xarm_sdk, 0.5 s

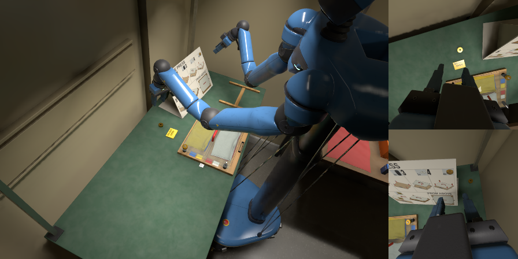R 447 -618 274, 58 -4 -81, -8 -100 -1, 45. L 640 -58 232, 13 -7 -99, -55 -84 -2, 46. Base. Camera 290 786 1069, 11 -65 -75, -96 -26 9
right.set_servo_cartesian([446.9, -618.1, 274.4, -179.6, -35.5, -4.9])
right.set_gripper_position(410)
left.set_servo_cartesian([639.6, -58.2, 231.7, -179.1, -8.3, -33.3])
left.set_gripper_position(413)
base.move(0.0, 0.0, 0.0)

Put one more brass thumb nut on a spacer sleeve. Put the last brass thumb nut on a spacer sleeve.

right.set_servo_cartesian([479.9, -702.6, 287.6, -180.0, -36.6, 0.8])
left.set_servo_cartesian([639.7, -90.2, 264.6, -178.9, -6.4, -37.4])
base.move(-0.2, 0.0, 0.0)
